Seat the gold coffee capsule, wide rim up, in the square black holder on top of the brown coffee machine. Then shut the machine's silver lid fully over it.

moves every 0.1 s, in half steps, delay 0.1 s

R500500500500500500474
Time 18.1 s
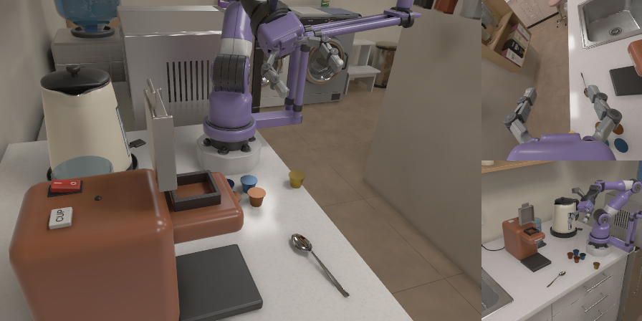C531 R528543378549552430413535465082

R500504500506504495500
R500510497517508487500
R500522497532518477500
R498534496548530466500
R497540498561540458500
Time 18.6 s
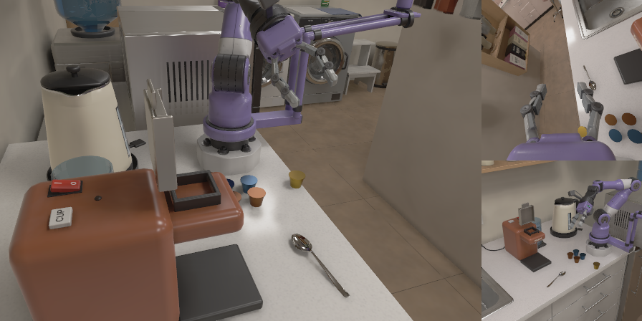C531 R527546378550557435416552481056

R497546500570546452500
R499548502572552454500
R498546503574556458500
R497544508576558462500
R497546510576560464500
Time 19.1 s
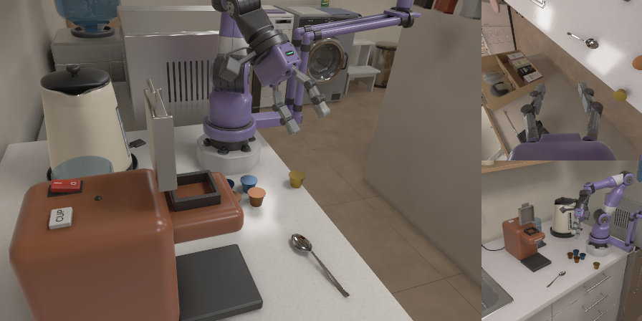C531 R527560378551575458460564566056

R499544512575560469500
R498542513576562472500
R496540515578564475500
R498540516577564480500
R499538519578566485500
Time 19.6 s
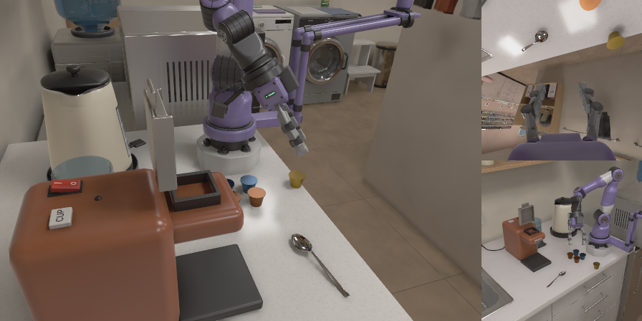C531 R526571382555582483517509598056

R499536522577566490500
R498534523579566494500
R499532524580564497500
R500530527579564501500
R500530527580564507500
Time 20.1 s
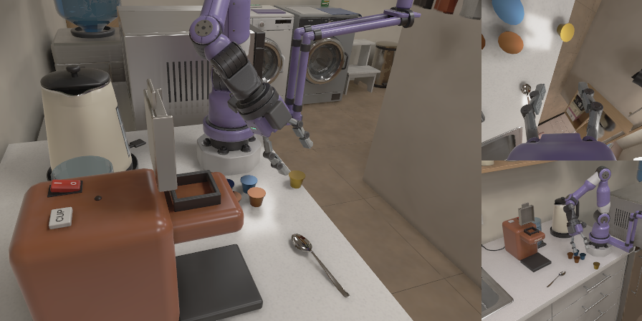C531 R526581388558581510566445551056

R499528529582560511500
R499526529582558513500
R499524529583558519500
R499520532582556523500
R499518532579552524500
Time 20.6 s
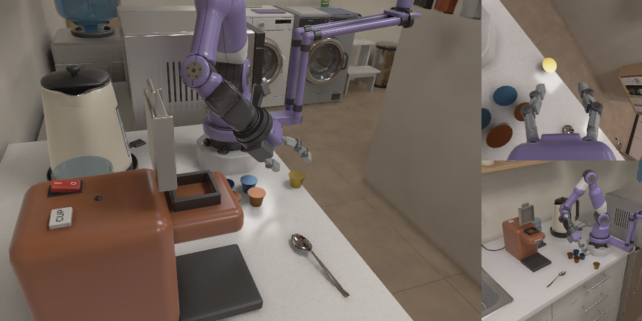C531 R526589397562569538577456454056

R500516527574544525500
R501510523559532521500
R501506516540522517500
R500504507522512511500
hold
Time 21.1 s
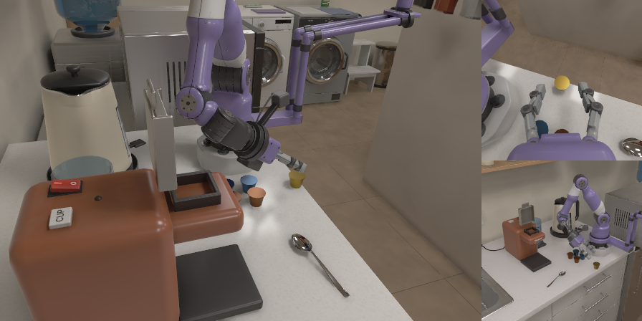C531 R526591402564558551563500422056

hold
R500500500500500500500
R503506502
R506512505
R513522510
R516530512
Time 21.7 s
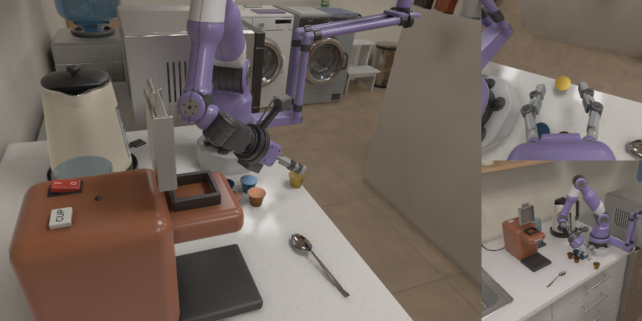C531 R527593403564557552563500422056

R518532513
R516530512
R513524510
R507516508
hold
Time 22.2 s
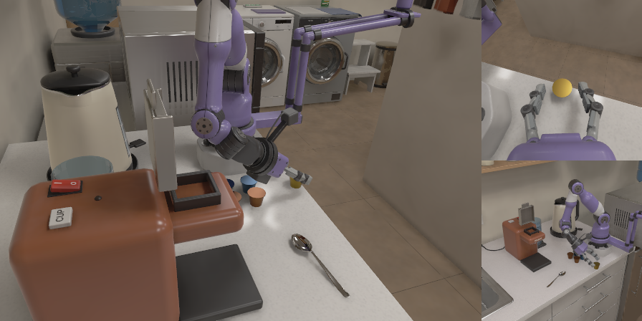C531 R531601406564557552563500422056

hold
R500500500
R500500500500500500477
hold
hold
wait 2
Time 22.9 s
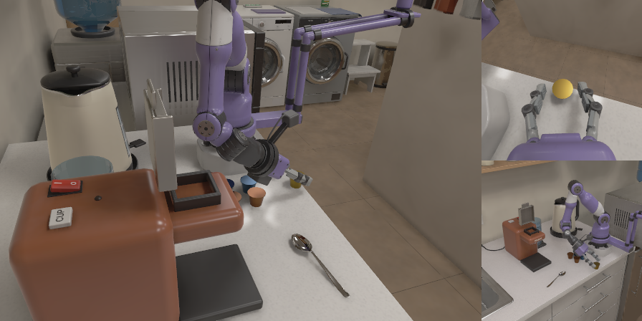C531 R531602407564557552563500422039

hold
hold
hold
R501490498
R501474498
R500456500
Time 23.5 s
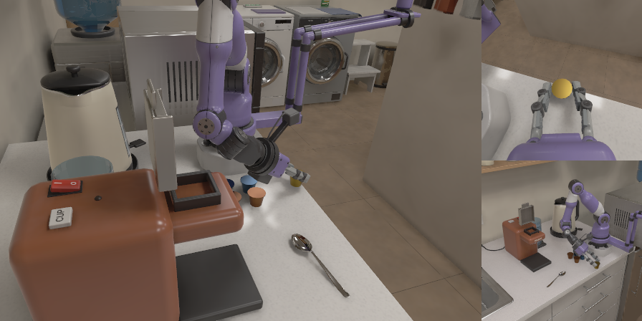C531 R531600407564558552563500422036

R498446499497498500500
R490450497486486502500
R477462498474470508500
R461480489460454513500
R448492479449438515500
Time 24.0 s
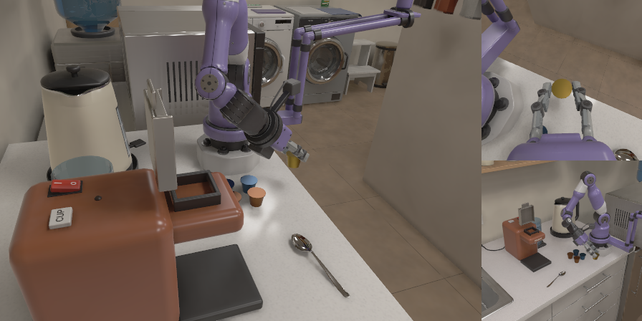C531 R528588406552568551574493433036

R445490470445428517500
R449482462446424515500
R454470458450422513500
R462460457456424512500
R473454460462428511500
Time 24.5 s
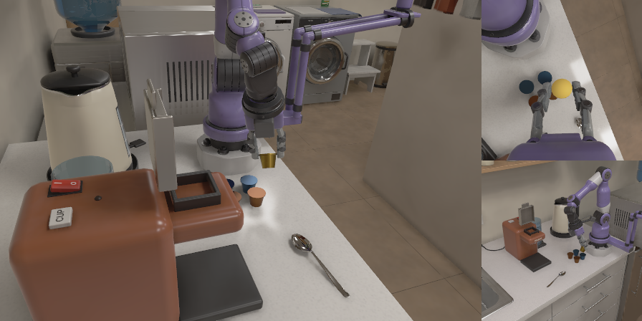C531 R514583396512594532599487502036

R480452460464428508500
R486452462468430506500
R492454464472432507500
R495456464474432511500
R495458464476432512500
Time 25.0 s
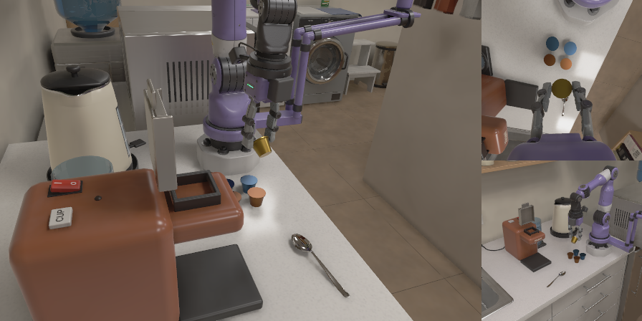C531 R509570386493600502577503564036

R496462462478434516500
R497466458480434520500
R493472452483434527500
R490474450482434534500
R486474448485434544500
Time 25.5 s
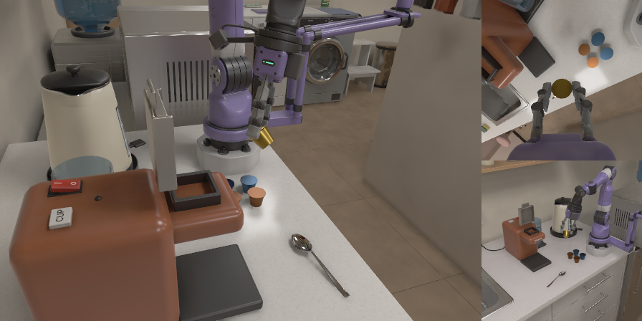C531 R508560374482595476521528594036

R483476445489436552500
R483476443494438562500
R483474443496440572500
R485474446500446574500
R489476454502456568500
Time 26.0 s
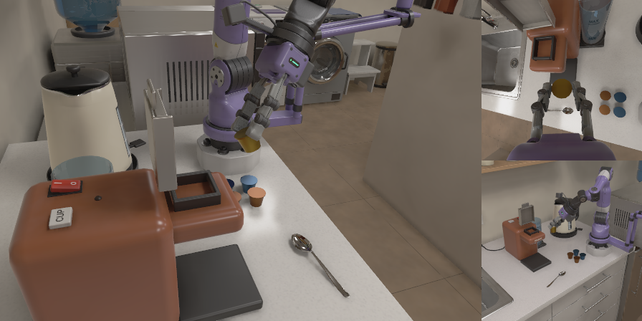C531 R503553359455575452450524583036

R495480466504468552500
R498486479503480537500
R500494490501490518500
hold
hold
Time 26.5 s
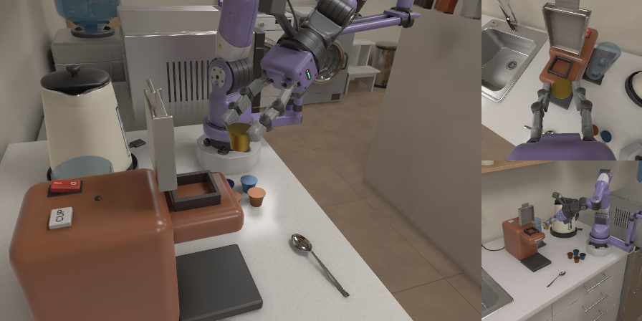C531 R502549353442557442429499570036

R495502494498502499500
R489504484498506499500
R479506475500510500500
R472506467500514500500
R469506462500514500500
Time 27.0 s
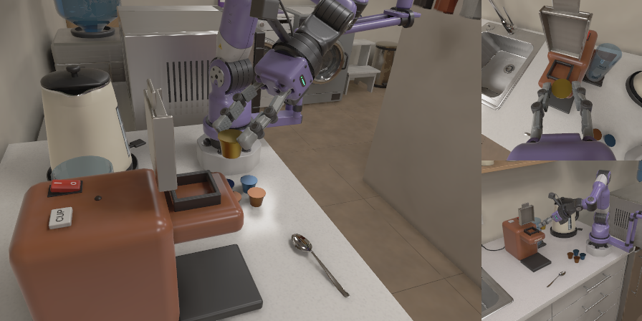C531 R499550349439558445433500574036

R467508461500514500500
R469510465499512502500
R473514473499510502500
R481518481
R488520489
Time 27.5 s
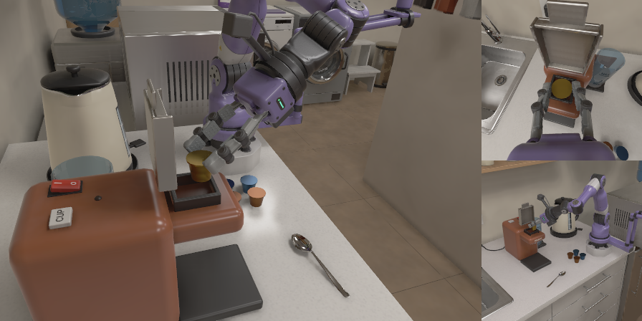C531 R491553340433557453442500582036

R494518495
R497516498
R498514499
R498510499500500500509
hold
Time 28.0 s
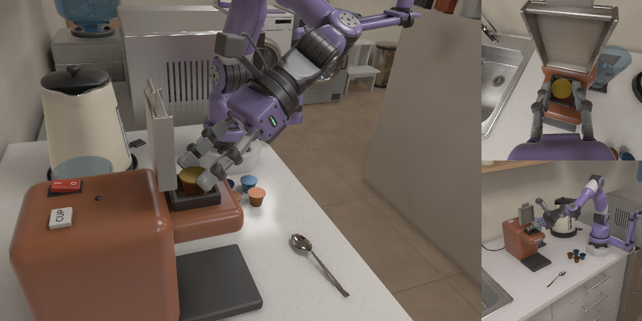C531 R489558338433557453442500582036

hold
hold
hold
hold
R506494505
R513484510
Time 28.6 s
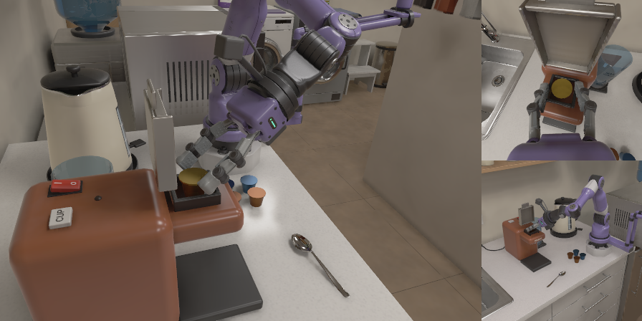C531 R489558338433557453442500582045

R522468511500500497500
R526452512498498493469
R521432508494496491500
R510416500492494487500
R495412494489494482500
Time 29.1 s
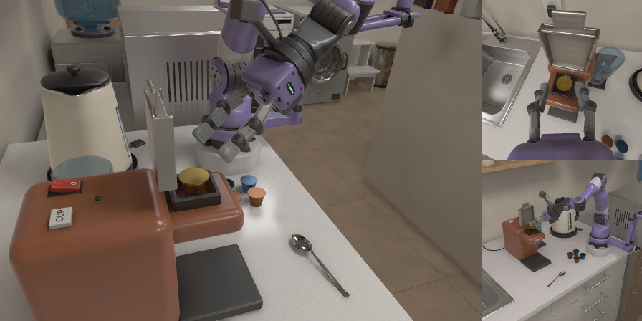C531 R495547341436559450441504580044

R480414487485496479500
R461426481484500481500
R443440476484502485500
R431460472487502490500
R426480472
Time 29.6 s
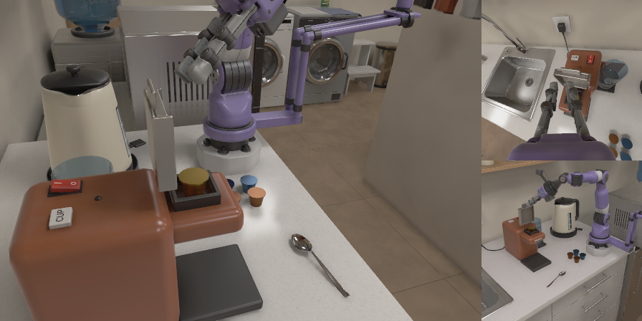C531 R485524336449562441442526577014

R429502475499496504500
R438522479504492511500
R461538489509488512500
R490544497510488513500
R520532507507490510500
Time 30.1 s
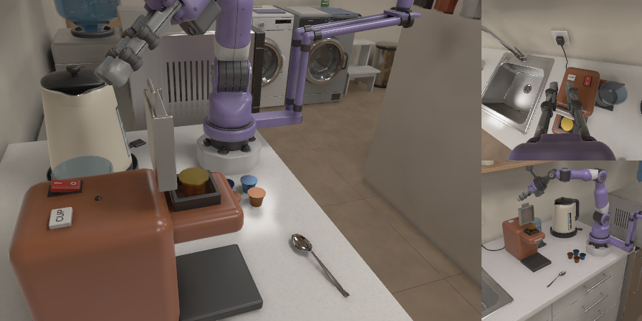C531 R471528331450562440437521574014

R542520514505494506500
R556514519505496504500
R563518522506494505500
R563526522507492508500
R562536521510488510500
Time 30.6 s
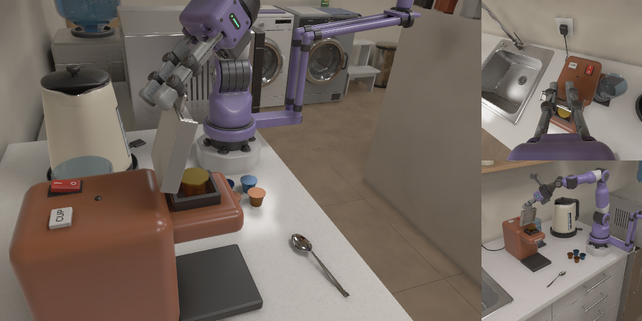C531 R484534336449561439430512570014

R553546519512488511500
R545552516510490510500
R533554512506494505500
R521554508503498502500
R512548504
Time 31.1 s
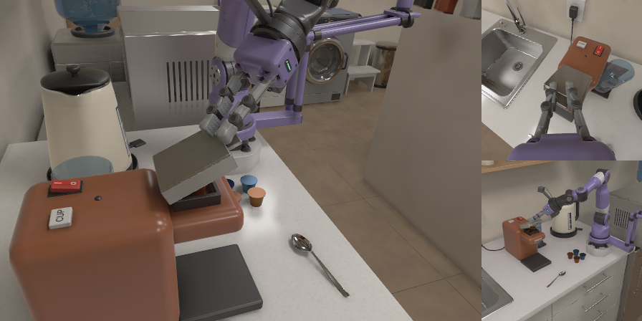C531 R496547340449561439424501564014

R506538502
R503530502
R500530503
R500534503506498499500
R500532503
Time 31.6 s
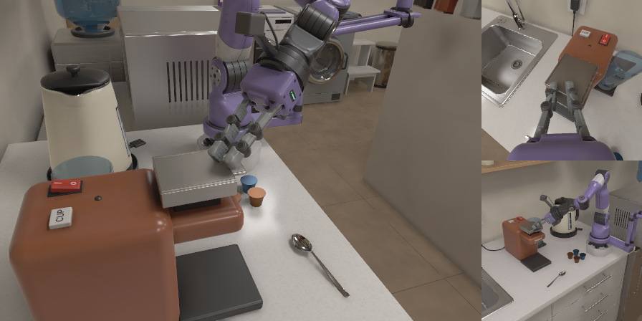C531 R497553341448559438424501565013

R500500500500500500500
hold
hold
hold
hold
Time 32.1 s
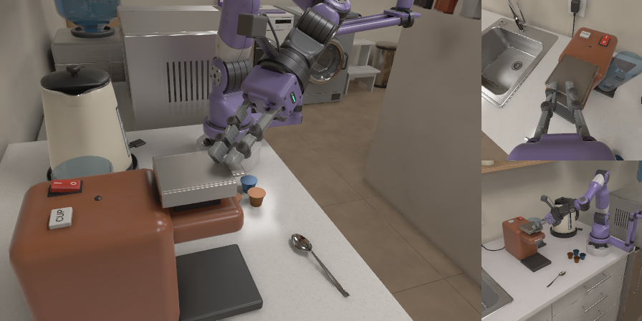C531 R497553341448558437423501564014

R502494501504500498500
R505482506505500496540
R514466515504500498540
R522456524506500499540
R531454533503500500540
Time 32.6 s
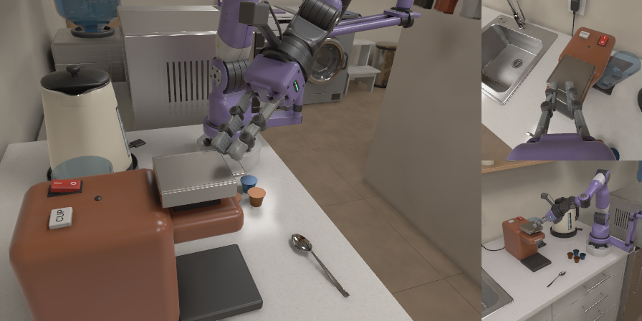C531 R499549342449560439423500564014

R533458539501500498540
R525470533501500498532
R516482522
R509492512
R502496504
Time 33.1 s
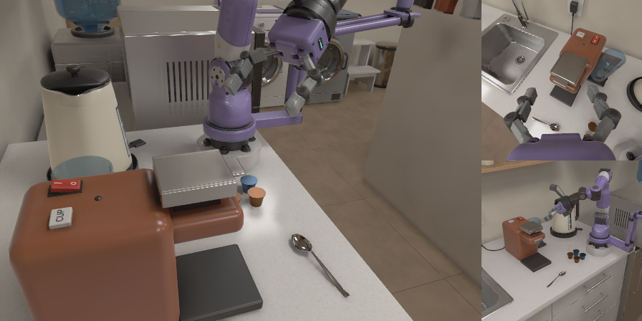C531 R506540351450562440423500564082

hold
hold
hold
hold
hold
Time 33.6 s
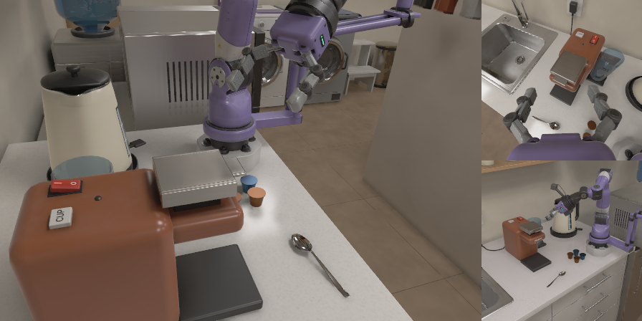C531 R506539351450562440423500564082

hold
hold
hold
hold
hold
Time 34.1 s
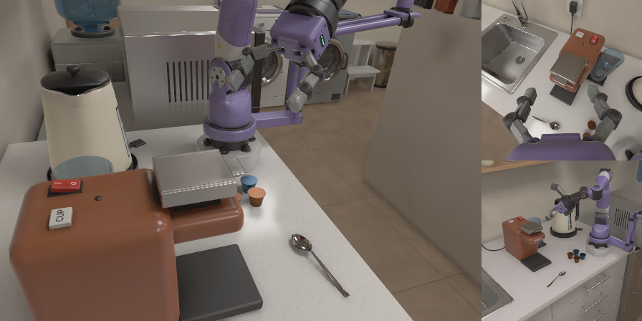C531 R506539351450562440423500564082

done
